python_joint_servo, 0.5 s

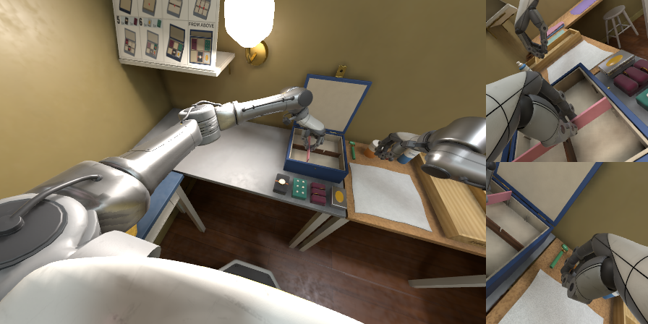R joints 51 80 -63 118 50 -53 59, 642 -368 144, 0 0 -100, 100 8 0, 0, tips 21 63 125, 25 79 135, 7 62 135, -12 52 128. L joints 71 18 -58 69 96 -61 -41, 680 -120 96, -4 -10 -99, 6 99 -11, 0, tips 17 -43 134, 26 -58 135, 7 -58 135, -12 -47 60. Torso joints 691. Base. Camera 129 19 604, 60 18 -78, 28 -96 0
right.servo_j([0.894, 1.402, -1.104, 2.055, 0.880, -0.924, 1.024])
right.gripper.move(0.000)
right.move_thumb(0.021, 0.063, 0.125)
right.move_index(0.025, 0.079, 0.135)
right.move_middle(0.007, 0.062, 0.135)
right.move_ring(-0.012, 0.052, 0.128)
left.servo_j([1.236, 0.316, -1.018, 1.197, 1.678, -1.070, -0.711])
left.gripper.move(0.000)
left.move_thumb(0.017, -0.043, 0.134)
left.move_index(0.026, -0.058, 0.135)
left.move_middle(0.007, -0.058, 0.135)
left.move_ring(-0.012, -0.047, 0.060)
torso.move(0.691)
base.move(0.000, 0.000, 0.000)

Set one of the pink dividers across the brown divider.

right.move_ring(-0.012, 0.052, 0.129)
left.servo_j([1.226, 0.306, -1.016, 1.177, 1.680, -1.068, -0.731])
left.move_thumb(0.015, -0.061, 0.127)
left.move_index(0.024, -0.049, 0.131)
left.move_middle(0.006, -0.051, 0.131)
left.move_ring(-0.012, -0.046, 0.060)
